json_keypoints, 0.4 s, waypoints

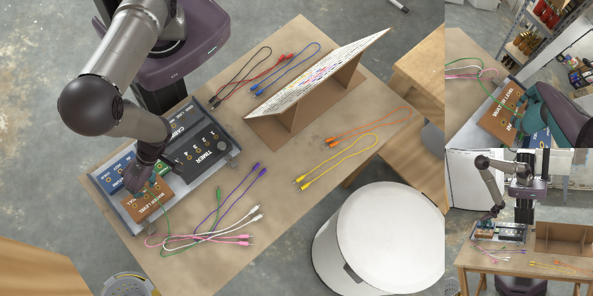R 246 -257 55, 0 0 -100, 12 -99 0, 11, tips 15 29 124, 15 66 125, 6 44 74, -10 41 66, -21 39 60. Base. Camera 677 -249 1149, -33 21 -92, 63 77 -5
{"arm": {"points": [246.4, -257.6, 175.1, 244.4, -241.5, 55.2, 248.0, -272.6, 55.0], "thumb": [14.8, 28.7, 123.9], "index": [15.1, 66.1, 125.4], "middle": [6.4, 43.8, 74.2], "ring": [-9.9, 40.7, 65.9], "little": [-21.0, 39.1, 59.8]}, "base": [0.0, 0.0, 0.000]}

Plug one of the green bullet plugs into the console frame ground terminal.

{"arm": {"points": [245.9, -257.7, 166.1, 243.9, -241.6, 46.2, 247.5, -272.8, 46.1], "thumb": [14.5, 27.9, 124.0], "index": [15.3, 66.5, 125.7], "ring": [-9.9, 40.6, 65.9], "little": [-21.6, 39.1, 60.0]}, "base": [-0.2, -0.1, 0.000]}
